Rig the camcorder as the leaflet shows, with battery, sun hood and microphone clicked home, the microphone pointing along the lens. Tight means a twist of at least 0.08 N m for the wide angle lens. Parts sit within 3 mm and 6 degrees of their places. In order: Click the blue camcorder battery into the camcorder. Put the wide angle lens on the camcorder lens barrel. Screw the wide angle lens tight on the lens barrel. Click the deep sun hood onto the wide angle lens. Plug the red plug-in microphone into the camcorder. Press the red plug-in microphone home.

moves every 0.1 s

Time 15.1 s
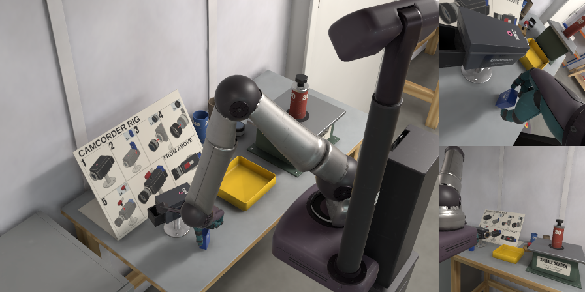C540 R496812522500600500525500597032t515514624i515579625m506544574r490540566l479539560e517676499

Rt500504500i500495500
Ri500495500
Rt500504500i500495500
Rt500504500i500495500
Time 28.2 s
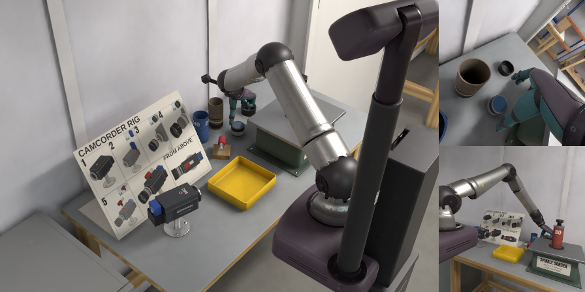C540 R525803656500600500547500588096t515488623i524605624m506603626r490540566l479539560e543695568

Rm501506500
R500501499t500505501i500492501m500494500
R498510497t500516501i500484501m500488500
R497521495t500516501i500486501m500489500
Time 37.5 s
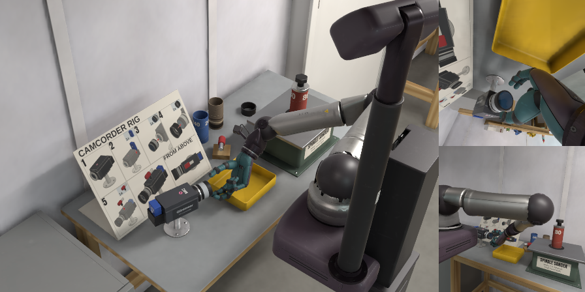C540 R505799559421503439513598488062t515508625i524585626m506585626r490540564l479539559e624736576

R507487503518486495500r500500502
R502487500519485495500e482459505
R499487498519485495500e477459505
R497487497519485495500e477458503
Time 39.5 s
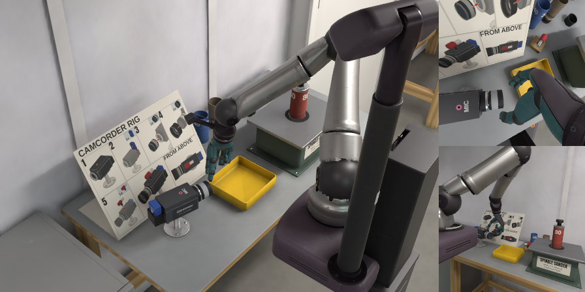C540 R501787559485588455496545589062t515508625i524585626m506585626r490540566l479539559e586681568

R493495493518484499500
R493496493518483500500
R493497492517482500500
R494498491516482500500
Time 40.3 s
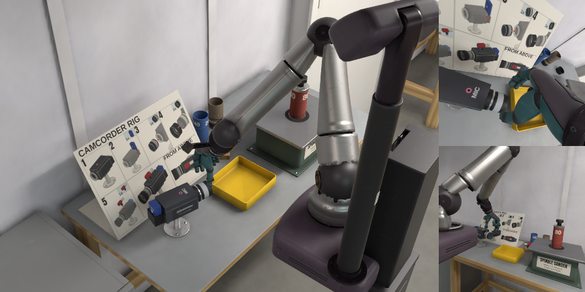C540 R496786555498599489458509590062t515508625i524585626m506585626r490540566l479539559e573674560

R493498494511483499500
R495498495508487499500
hold
R499499499
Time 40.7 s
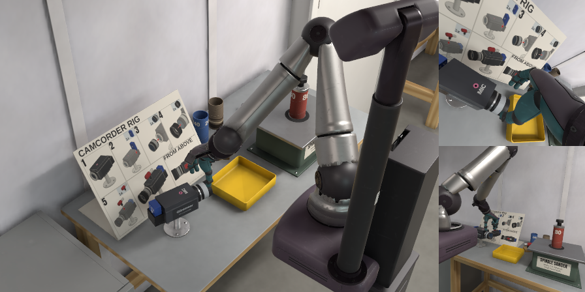C540 R494786554500600499444501583062t515508625i524585626m506585626r490540566l479539559e570673559

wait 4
R501500500
hold
hold
hold
Ri500501500
Rt500495501i499506501m500504500r500499505l500500502
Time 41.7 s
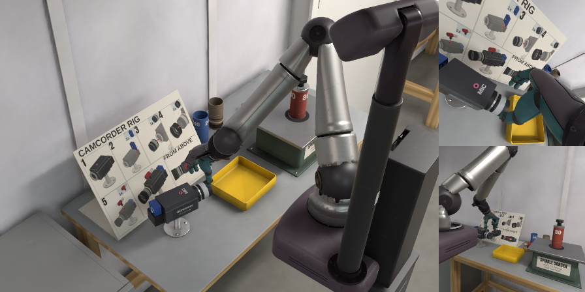C540 R494786554500600500444500583063t515508625i524586626m506585626r490540566l479539559e570673559

R501499500t500488500i498511501m499510500r499501525l501496512
Rt500483499i498516499m498517500r496528550l499510538
Rt500485498i498514498m498516500r496561548l494542546
Rm499511499r499560527l492563528
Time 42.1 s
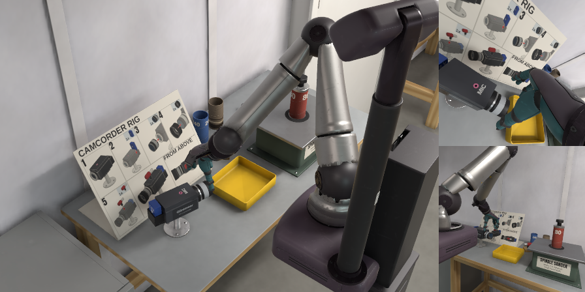C540 R494786554500600500444501583096t515489623i521605625m504604626r486581623l476563607e570673559

Rr501534505l494552504
Rr501515498l499524495
Rl500508497
R502511499l500504498e494511511
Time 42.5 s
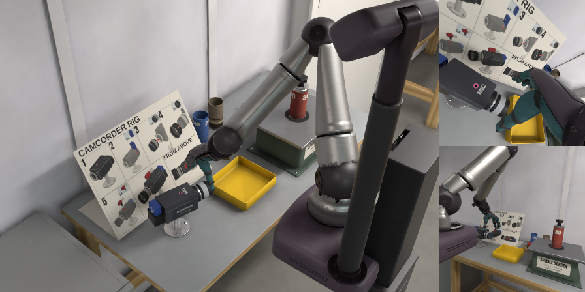C540 R494786554500600500444500583096t515488623i521604625m504607625r488606622l472602604e570673559

R503532497l500503498e482527523
R504552496e471544533
R505562495e466555535
R502555499
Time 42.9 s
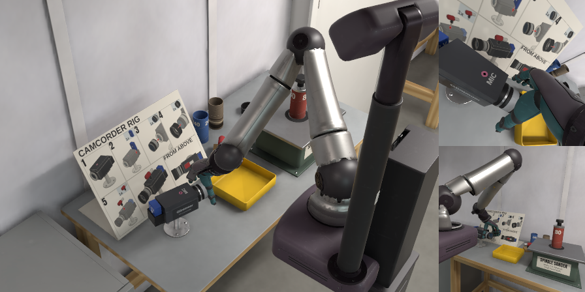C540 R495802554501600500444501583096t515488623i521604625m504607625r487607622l473601604e563684568

R497539506501500501500
R492513512
R491487513
R490467515
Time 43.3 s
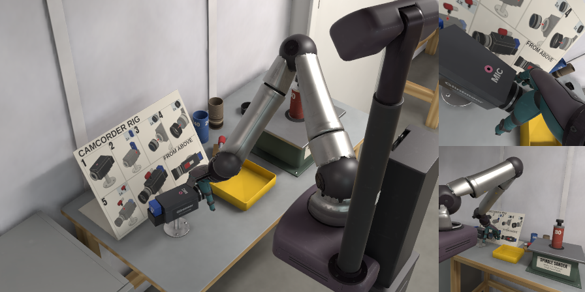C540 R493806556500600501443499582096t515484621i521604625m504607625r487607622l473601604e559692572

R489456517t500505502e522463480
R497458506t501506502
R511470485t501509503
R526484464t501509503
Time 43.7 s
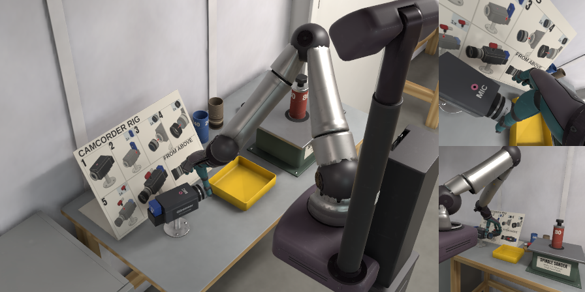C540 R493794556500600500444499583096t515488623i521604625m504607625r487607622l473601604e565681565

R534495451t500503501e499488489
R528508460t500499500e489504501
R513526483t499497499e480524515
R499540503e476539524
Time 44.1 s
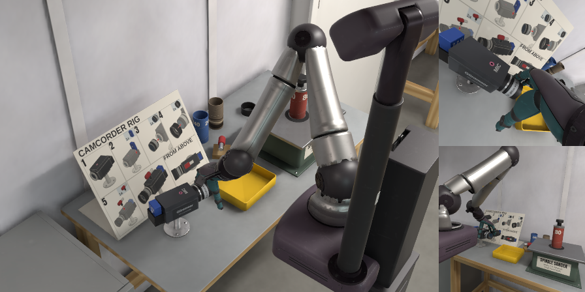C540 R500797546499600501444498583096t515489623i521610623m504608625r487607622l473601604e562680564

R494548511e476545526
R490540517i500494502e483538520
R484525525i500493503e493523513
R482505527i500493503
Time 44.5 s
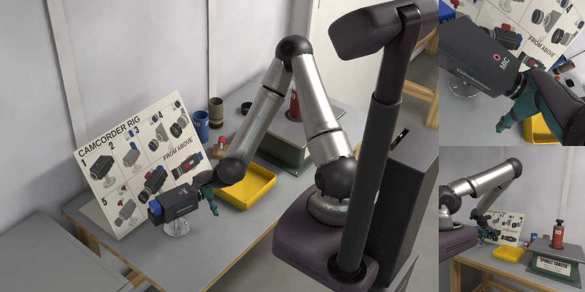C540 R495809552500600500444500583096t515488623i521604625m504607625r487607622l473601604e557692571

R483482525
R487465520i500502499
R487454520t500505502e522461478
R496459507t500507502
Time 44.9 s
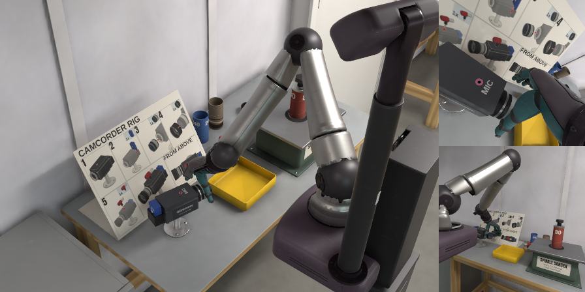C540 R491799558500600501443499582096t515482621i521605624m504607625r487607622l473602604e561684567

R511470486t500509503
R526485465t500508502
R534495452t500502501e499488489
R528509460t500498500e490504501
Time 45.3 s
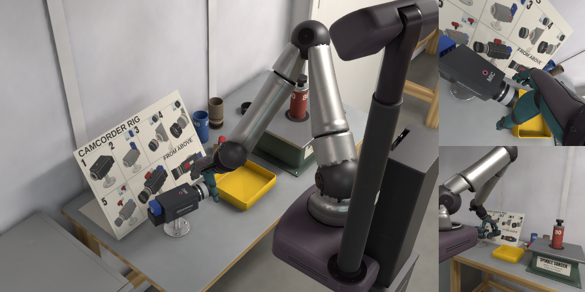C540 R498794548500600501444499583096t515490624i521605624m504607625r487607622l473602604e564676561

R513526483e481525516
R499540503e476539525
R493547511e475546527
R489539518e482538521
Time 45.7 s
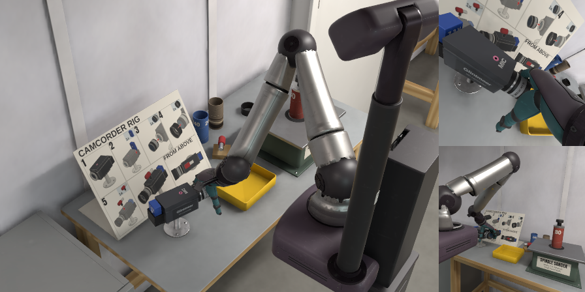C540 R498805548500600501444499583096t515488623i521610622m504607625r487607622l473602604e557686568

R483524526i500494503e493523513
R481504529i500494502
R483482527i500497501
R487465520i500501500
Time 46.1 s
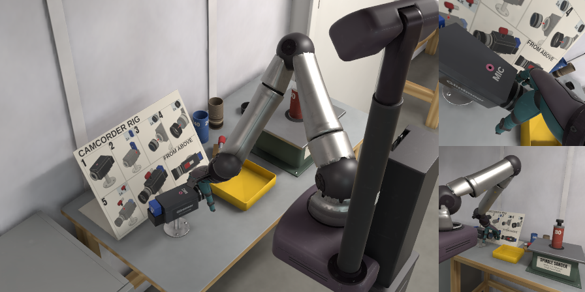C540 R493806556500600500443500582096t515484622i521604625m504607625r487607622l473602604e557689570

R488454519e522461478
R497459507
R511470486t501507502
R525485464t501507502
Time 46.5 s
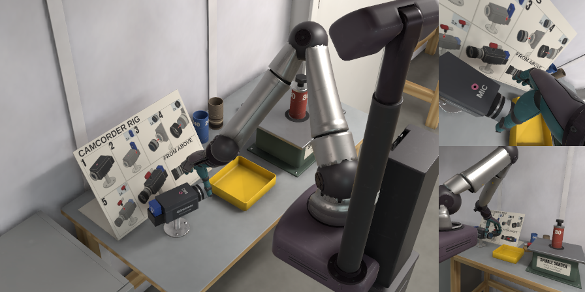C540 R493794556500600500444500583096t515489623i521606624m504607625r487607622l473602603e563678563

R534495451t500502501e499488488
R528509460t500499500
R513527483
R499541503t500499500
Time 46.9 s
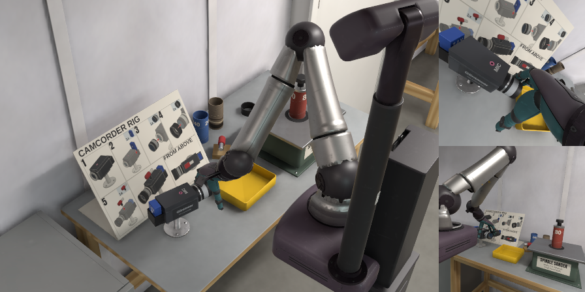C540 R500798546499600501444499583096t515488623i521610622m504609625r487607622l473602603e561677561

R493547511e476547529
R489540517i500493503
R484525525i500492503
R482504528i500491503
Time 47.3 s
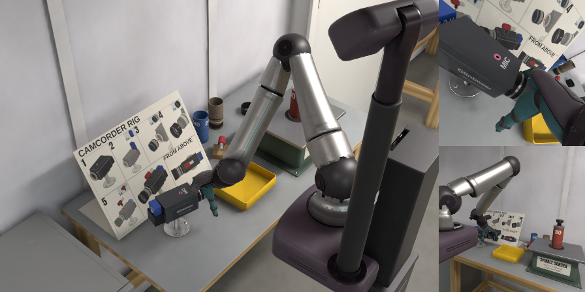C540 R495809552500600500444500583096t515488623i521605625m504607625r487607622l473602603e555689569

R483482526i500496501
R487465520i500502500e518469484
R488454519e523462478
R497459507i500503499
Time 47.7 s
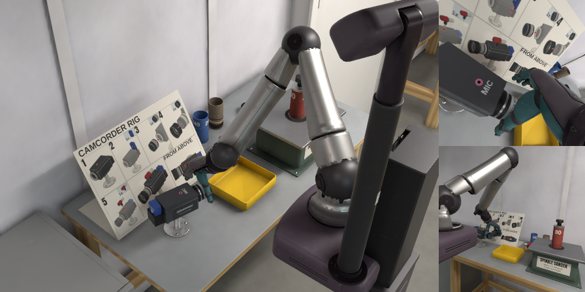C540 R491799559500600500443500582096t516483621i521605624m504607625r487607622l473603603e559682565

R511470486t499507502
R526485464t499507502
R534495451t500502501e500488487
R528509460t500499500e490504501
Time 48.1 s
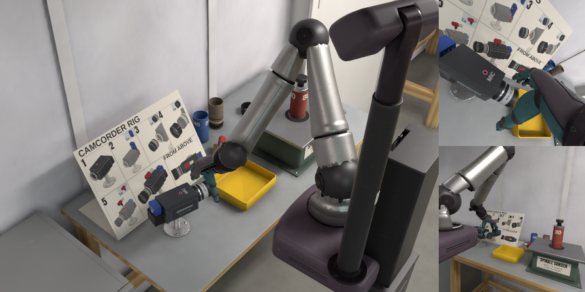C540 R498794548500600501444499583096t515489623i521606624m504607625r487607622l473603603e562674558

R512527483e480525518
R499541504t500499500e475540528
R493547511e474546530
R489539518i500494503e482538523
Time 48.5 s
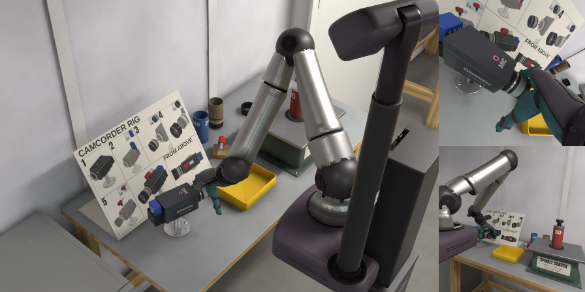C540 R498805548500600501444499583096t515488623i521610622m504607625r487607622l473603603e556683565

R483524526i500493503e492523514
R481504529i500492503e503504504
R483483526
R488465520i500501499
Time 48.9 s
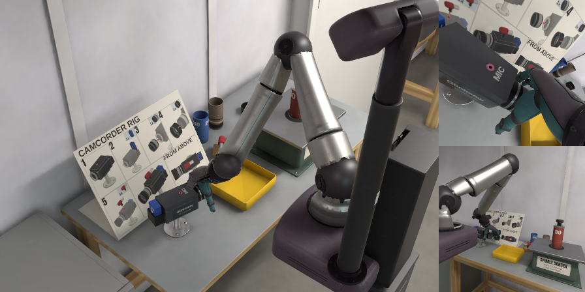C540 R493806556500600500443500582096t515484622i521602625m504607625r487607622l473603603e555687567

R488453520i500503499
R496457507t500505502
R511469486t500507502e516471478
R525485464t500507502e509481484
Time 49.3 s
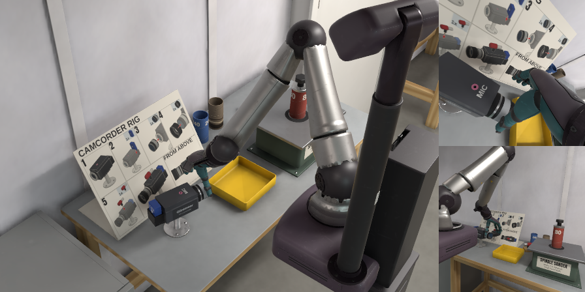C540 R493794556500600500444499583096t515488623i521606624m504607625r487607622l473603603e561675559

R534495451t500502501e501489489
R528509461t500499500
R513526483
R499541503
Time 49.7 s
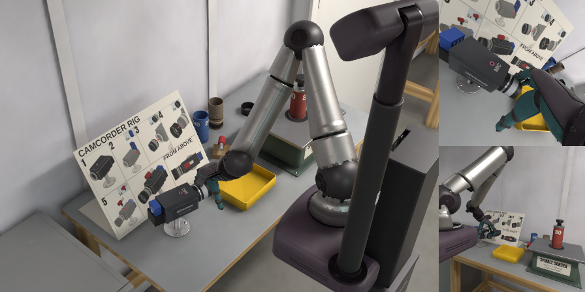C540 R500797546499600501444498583096t515488623i521610622m504609624r487607622l473603603e559675558

R493548511
R489540518i500493503m500498501e482540526
R483526526i500492503e493525517
R482505529i500492503e504506506
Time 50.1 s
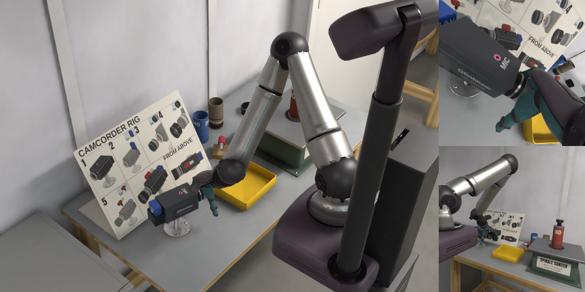C540 R495809552500600500444500583096t515488623i521604625m504606626r487607622l473603603e553687567

R483483526
R487464520i500503499
R487454520
R490459516t500505502i500504499
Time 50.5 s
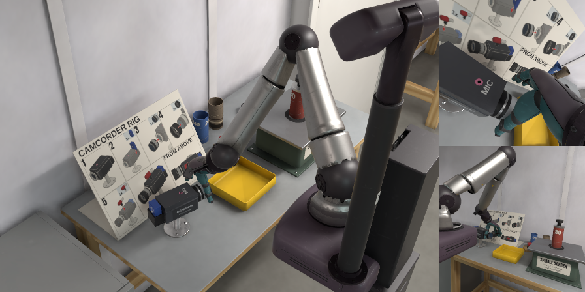C540 R491799559500600501443499582096t515482621i521604625m504606626r487607622l473603603e557680562

R493472511t500508503
R497486505t500510503
Rt500511504
Rt500511504
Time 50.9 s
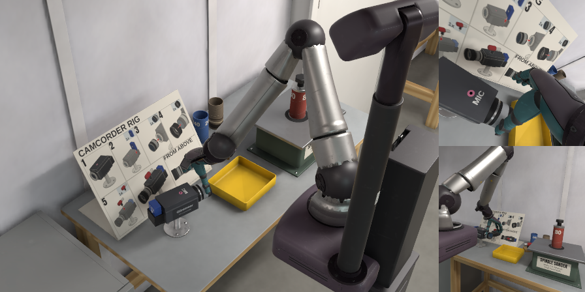C540 R490794560500600500443500582096t515483621i521606624m504606626r487607622l473603603e560674558

Rt500512504
R502500500t500508503i500492501m500495500r500495500l500496502
R510506486t500505502e498505504
R518512472i500493501r500496500l500495502e493508506
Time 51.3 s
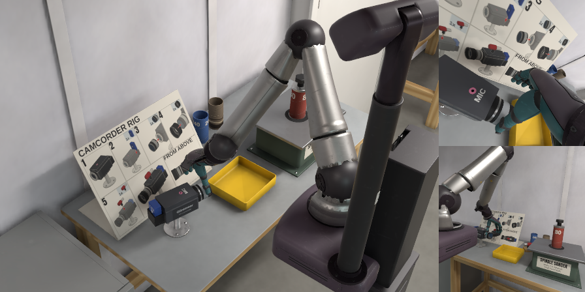C540 R491795558500600500444500583096t515487623i521598625m504602626r488602622l473597606e560674558

R518512471t500502501i500495500m500496500r500496500l499495502
Ri500495500m500496500r500496500l499495502
R505502493i500496500m500496500r500496500l499494502
Ri500496500m500496500r500496500l500496500
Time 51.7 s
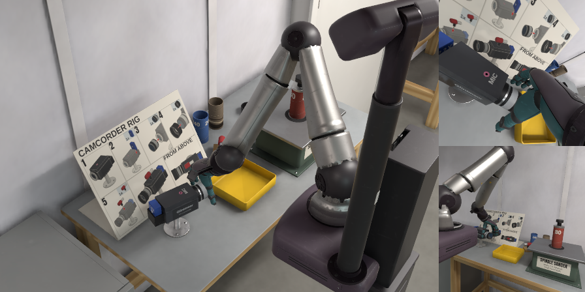C540 R495798552500600500444500583092t515488623i521592626m504597626r488597622l473586610e558676559

Ri500495500m500496500r500496500l500498500
Rm500496500r500496500l499501499
Ri500495500m500496500r500496500l499503498
Ri500495500m500495500r500495500l499503498
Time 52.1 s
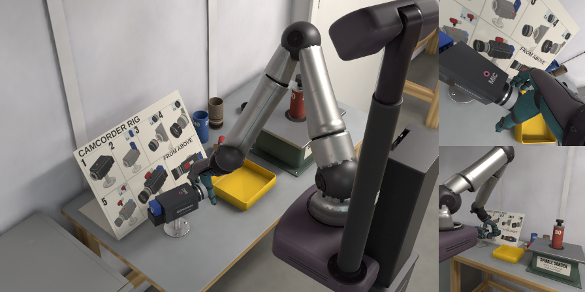C540 R495798552500600500444500583086t515488623i521586625m505592626r488592622l473582611e558676559

Ri500495500m500495500r500495500l499506498
Ri500495500m499495500r500495500l499508498
Ri500495500m499495500r500495500
Ri500495500m500495500r500495500
